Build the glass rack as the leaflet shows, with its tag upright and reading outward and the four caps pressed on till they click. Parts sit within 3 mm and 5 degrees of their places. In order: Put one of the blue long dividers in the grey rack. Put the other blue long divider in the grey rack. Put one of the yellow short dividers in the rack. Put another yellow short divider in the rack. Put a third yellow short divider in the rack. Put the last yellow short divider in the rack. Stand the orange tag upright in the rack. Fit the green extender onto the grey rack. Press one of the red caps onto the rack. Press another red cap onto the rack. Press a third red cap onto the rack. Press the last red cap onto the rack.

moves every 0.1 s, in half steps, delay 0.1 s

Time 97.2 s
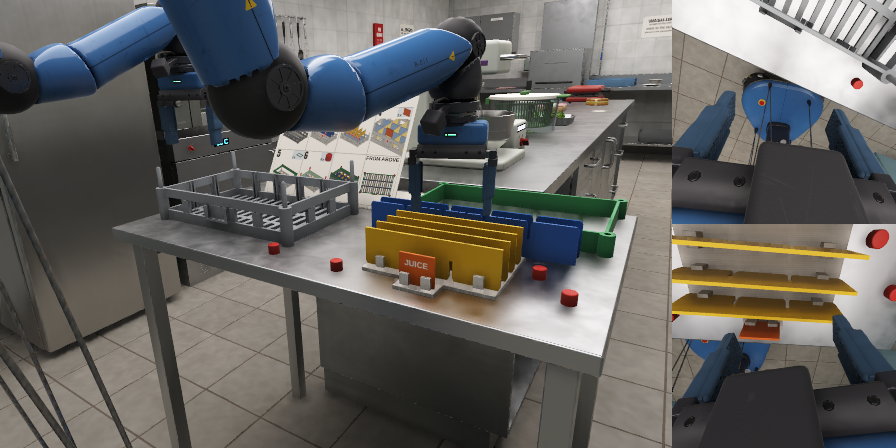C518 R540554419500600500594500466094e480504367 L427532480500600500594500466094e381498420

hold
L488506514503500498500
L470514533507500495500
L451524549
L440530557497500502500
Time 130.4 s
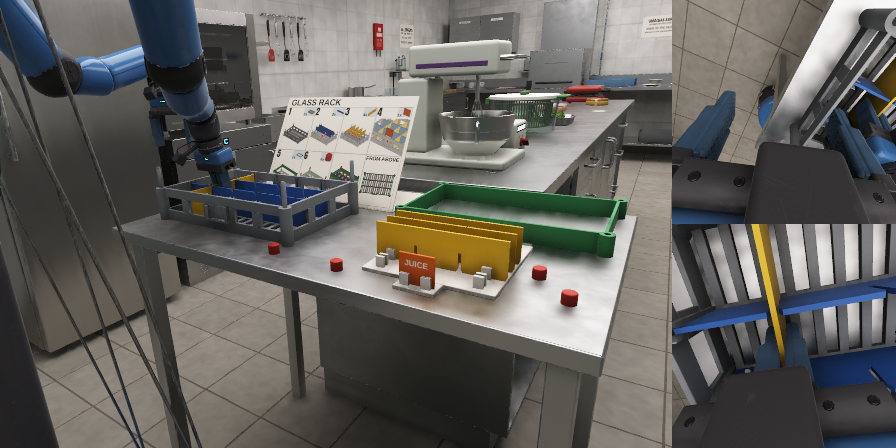C518 R424576543513598517582499443008e431494458 L388543566500600500594500466094e359494492

hold
hold
hold
R500482500
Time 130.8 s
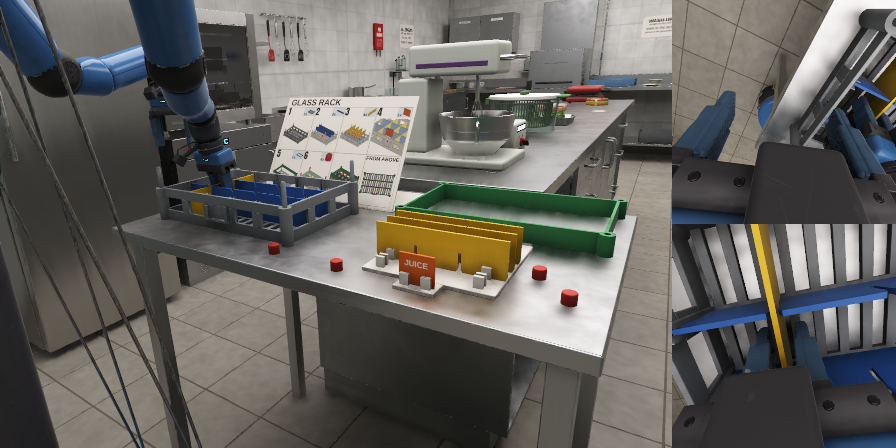C518 R424576543513598517582499443024e431494458 L388544566500600500594500466094e359494492

R500454500
R500436497
R504432495
R517444483500504500500
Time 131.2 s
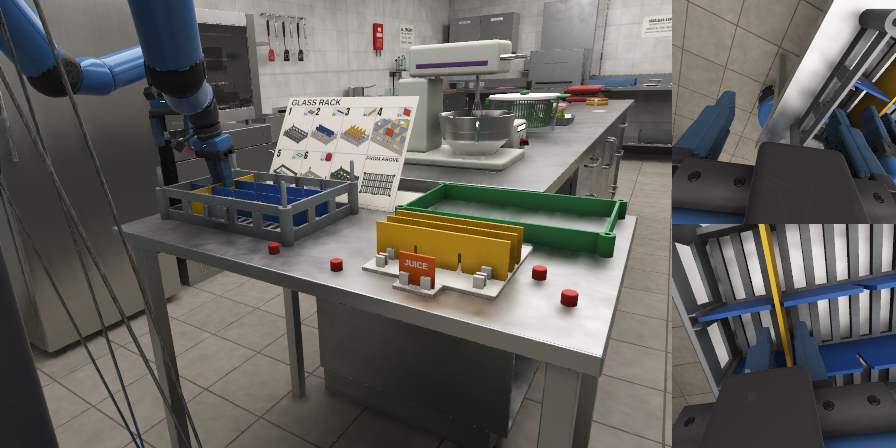C518 R425564542512598517582500443024e432497454 L388544566500600500594500466094e359494492

R539462461498510501500
R560478439497516502500
R579488421497522502500
R590494408497528502500
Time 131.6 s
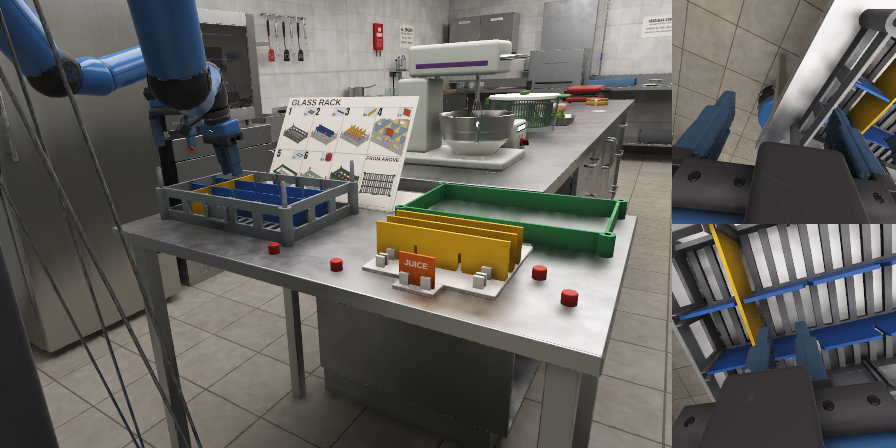C518 R437558531513598515575500434024e438503442 L388544566500600500594500466094e359494492

R592498404496532501500
R591502407496536501500
R591504407495540503500
R591506407496540505500
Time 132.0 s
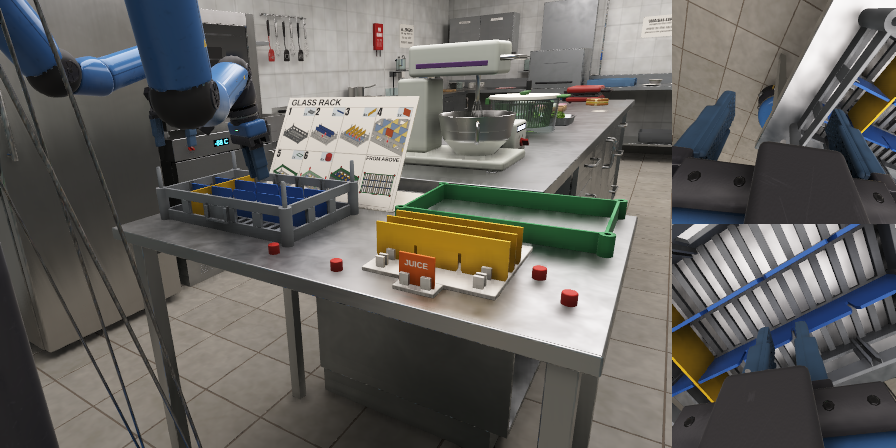C518 R457557510513599509555500416024e443508426 L388543566500600500594500466094e359494492

R588506407496542505500
R590506405496544505500
R590506405498544504500
R590508408498546504500
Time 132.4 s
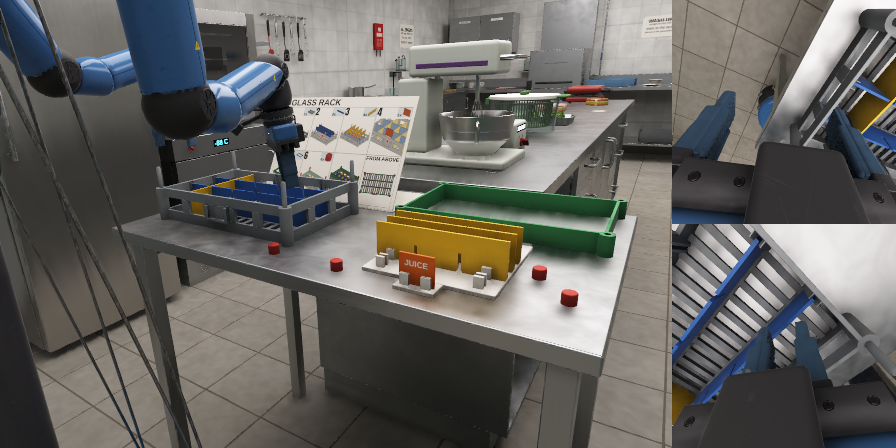C518 R477559491511599503526500403024e443510414 L388544566500600500594500466094e359494492

R590508408498546504500
R588506407498544504500
R588506407498544504500
R590508408499544506500
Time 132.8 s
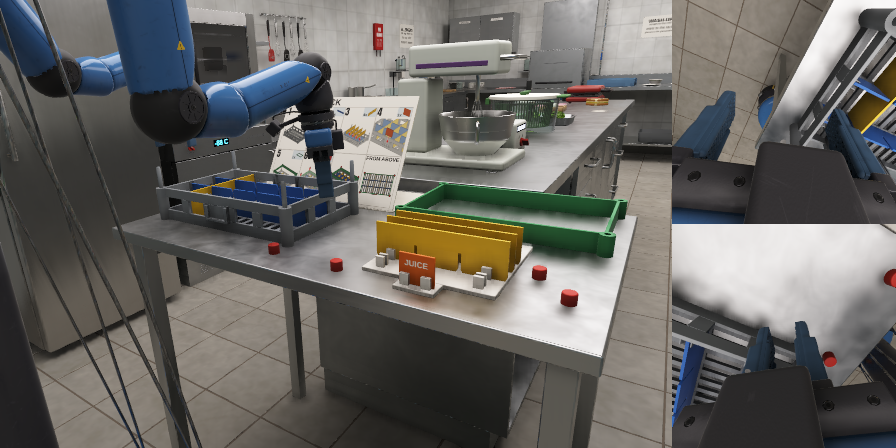C518 R497560471507600500492500400024e443510410 L388544566500600500594500466094e359494492

R590508408499542506500
R591506407500540503500
R591506407500538503500
R590506408501534504500
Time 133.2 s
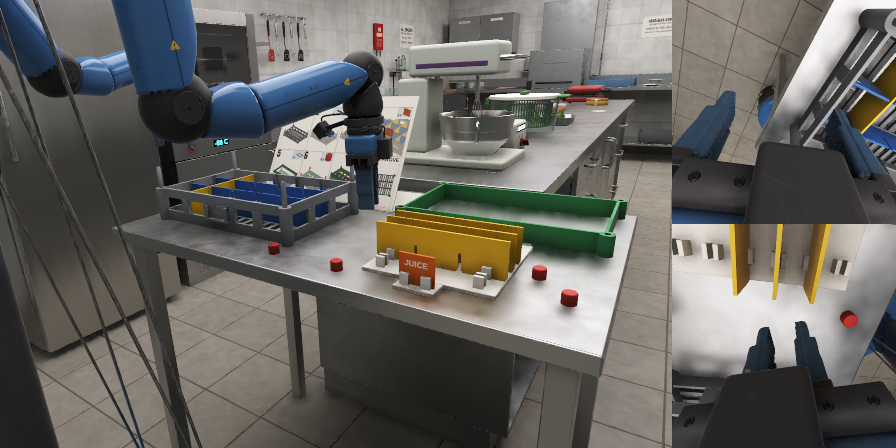C518 R516561451502600499463500407024e447510411 L388544566500600500594500466094e359494492

R590506408501530502500
R586506413500526500500
R577504425500522503500
R554502445498514501500
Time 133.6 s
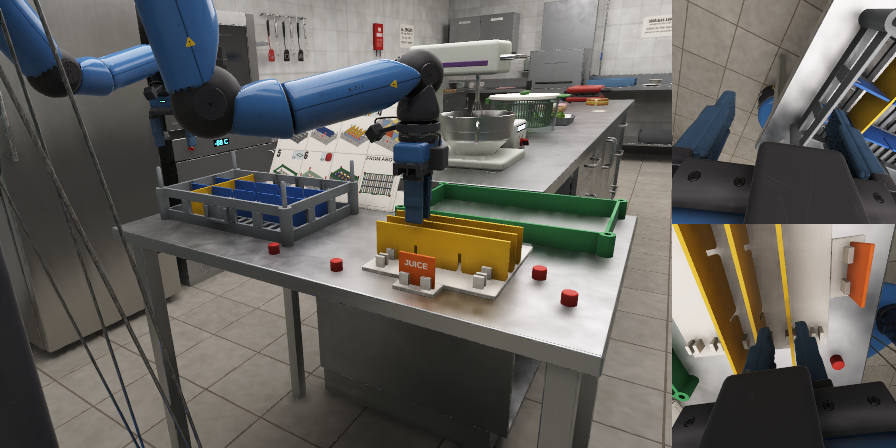C518 R535562434499600500445500416024e458508413 L388544566500600500594500466094e359494492

R525502473499506498500
hold
hold
hold
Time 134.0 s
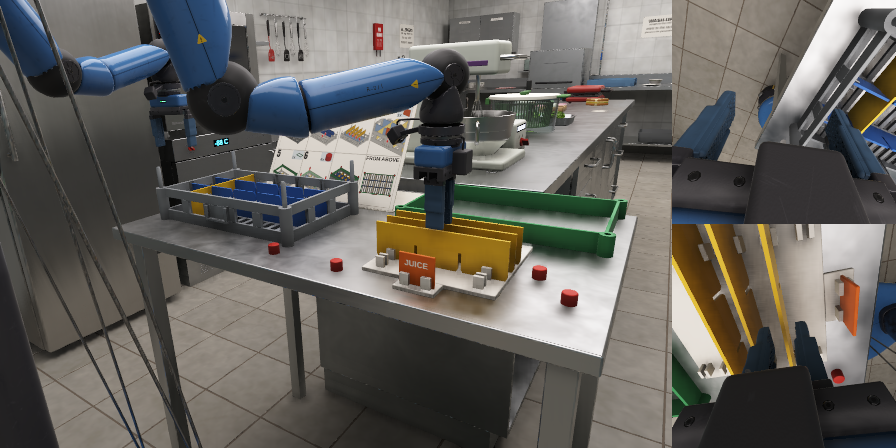C518 R538563430500600500443500418024e460508412 L388544566500600500594500466094e359494492

R500518500
R500538503
R500546503
R500546500
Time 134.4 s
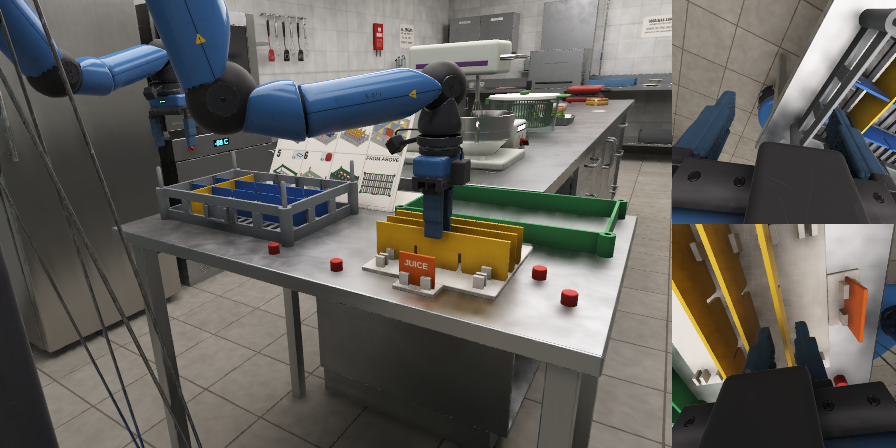C518 R538570431500600500443500418024e460508413 L388543566500600500594500466094e359494492

R499538498
R499526498
R500514500
hold
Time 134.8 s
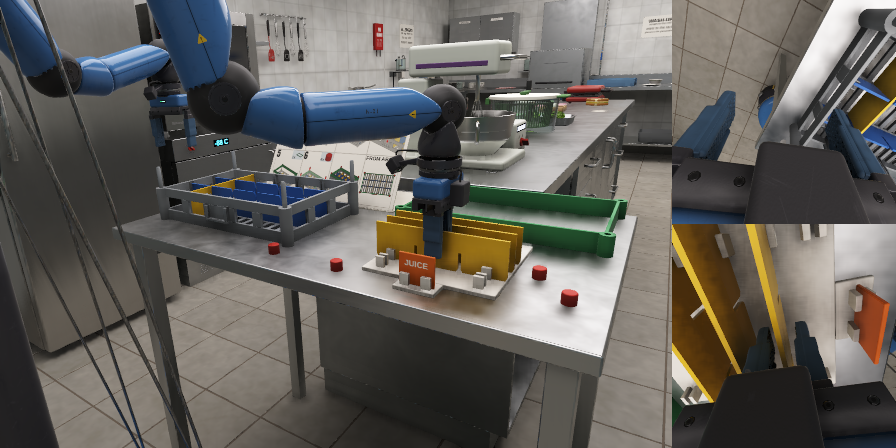C518 R538576431500600500443500418024e461508413 L388544566500600500594500466094e359494492

hold
hold
R500500500500500500476
hold
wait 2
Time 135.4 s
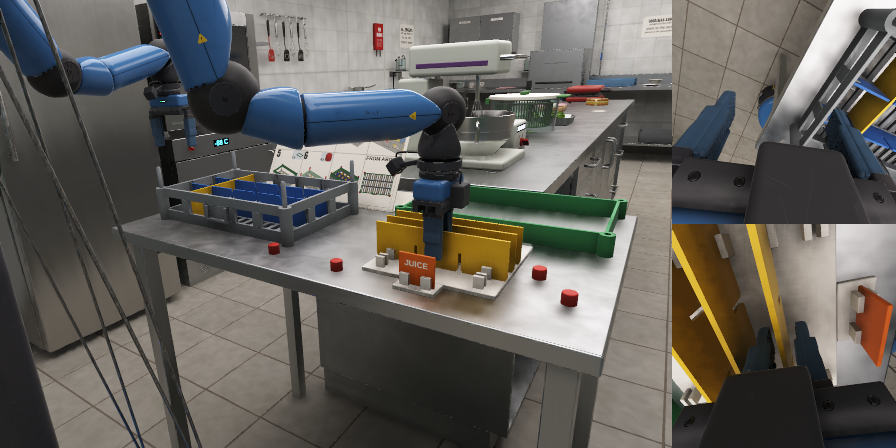C518 R538576431500600500443500418020e461508413 L388544566500600500594500466094e359494492

R499498498
hold
R500484500
R500456500
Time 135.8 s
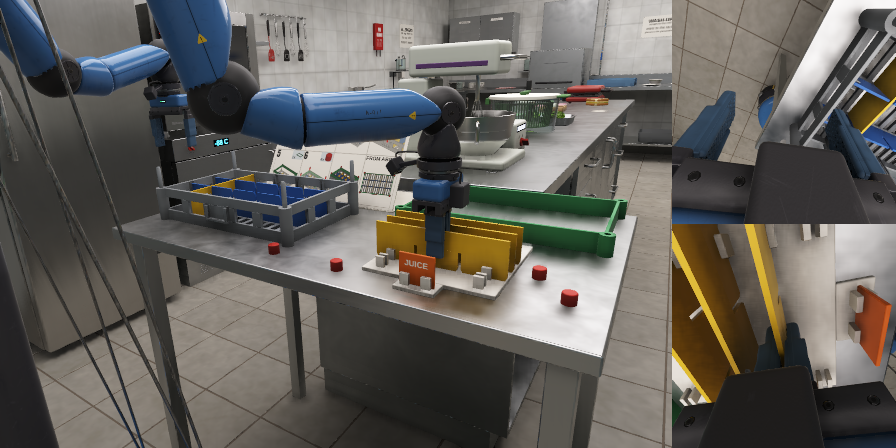C518 R538576430500600500443500418008e461508413 L388544566500600500594500466094e359494492

R498438504
R495432506500498500500
R486436522500494500500
R473446545500490500500
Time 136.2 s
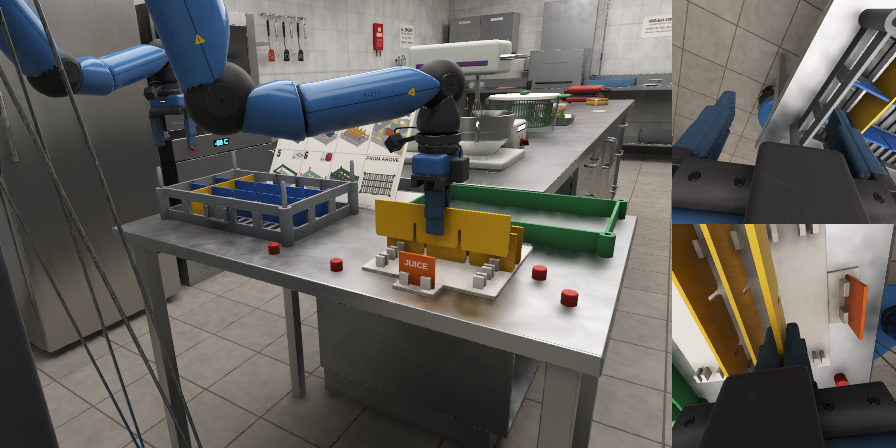C518 R537562432501600500444500417008e459508413 L388544566500600500594500466094e359494492

R458460569498484501500
R442470589500474500500
R435478599500468500500
R432484601500464500500
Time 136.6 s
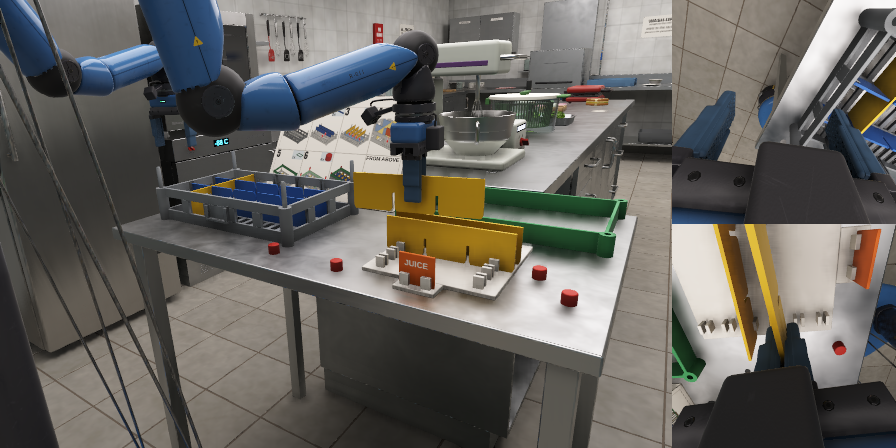C518 R527554448501600499457500410008e454509415 L388544566500600500594500466094e359494492

R429490598500460500500
R427496598502458499500
R425498599502456499500
R421500597502452499500
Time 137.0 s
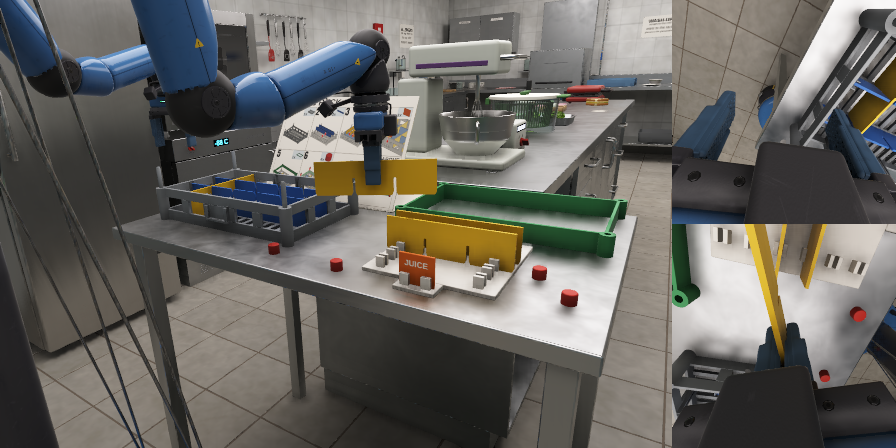C518 R510552470503600499486499401008e451509418 L388544566500600500594500466094e359494492

R420500595502452499500
R418502592502450499500
R415502588502450499500
R411502586502452499500
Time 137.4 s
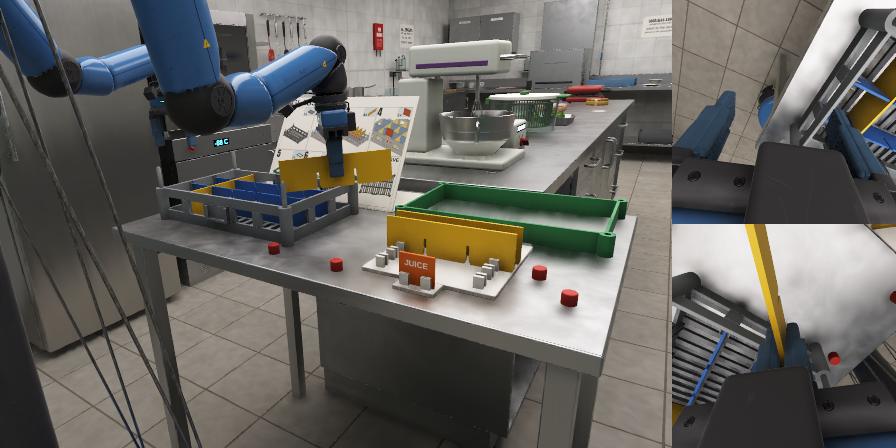C518 R492552489505600500523499403008e449508423 L388544566500600500594500466094e359494492

R409502586503452500500
R405504581503454500500
R404502579502456499500
R403502577502458499500
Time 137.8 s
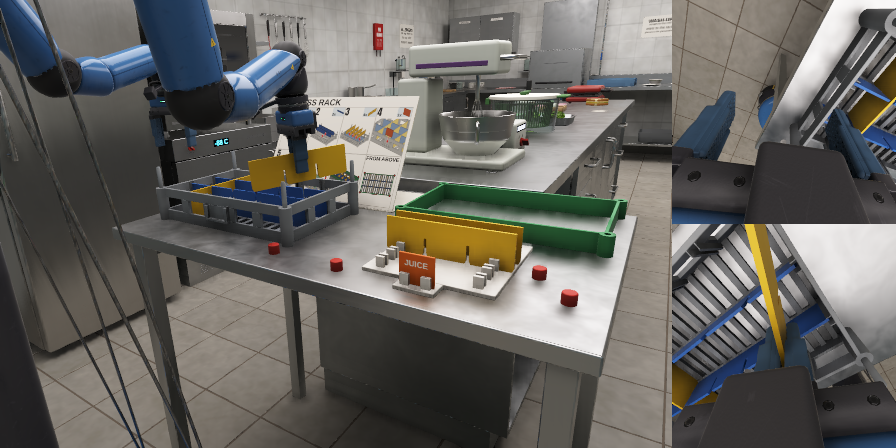C518 R472553507505600503556500417008e447507431 L388544566500600500594500466094e359494492

R402502576503462500500
R399502573503466500500
R403500567500470500500
R415500559500476500500
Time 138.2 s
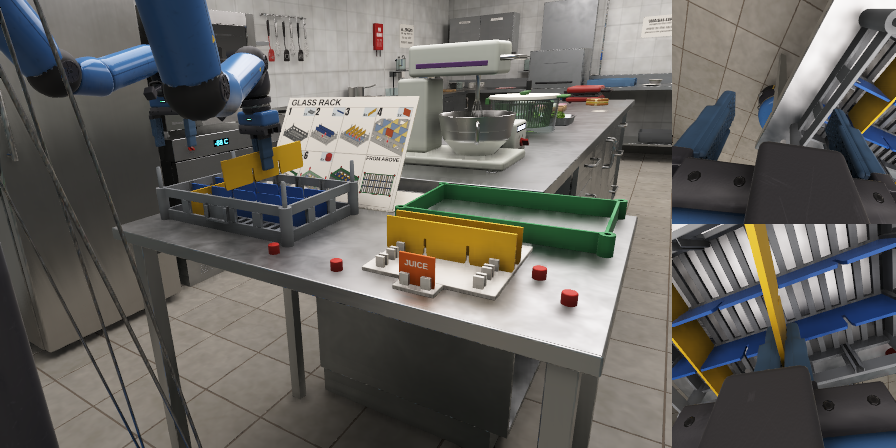C518 R450553523505600505576499435008e442503443 L388544566500600500594500466094e359494492

R439500542503484500500
R472500519
hold
hold
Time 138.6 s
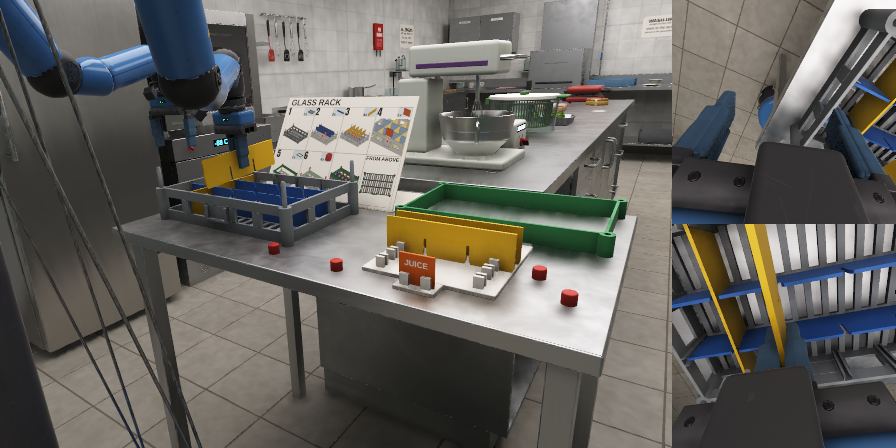C518 R439553530505600506582500443008e440501447 L388544566500600500594500466094e359494492

hold
hold
R500500500498500501500
R502500499
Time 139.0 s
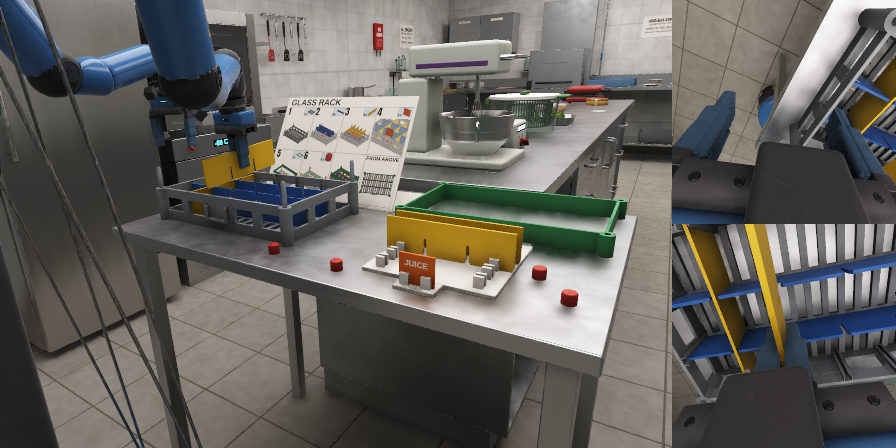C518 R439553530504600506582500443008e440501447 L388543566500600500594500466094e359494492

R503500500
hold
hold
hold
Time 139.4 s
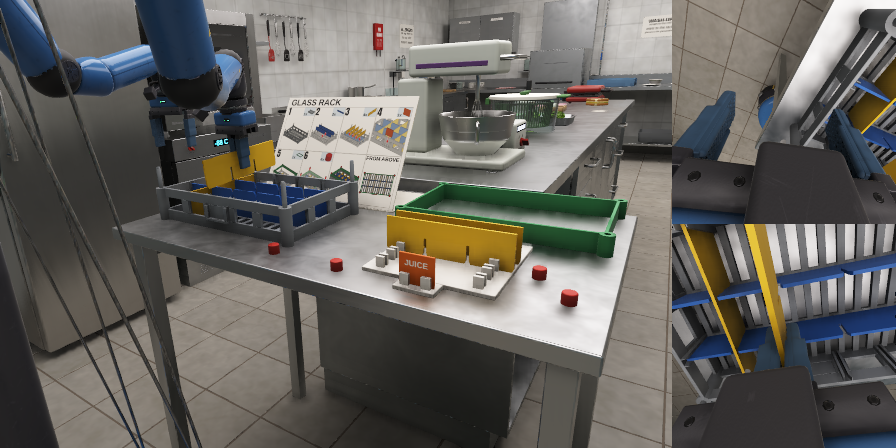C518 R440554530504600505582500443008e440501447 L388544566500600500594500466094e359494492

R499512498500500500504
R496526498
R495526496
R497520495
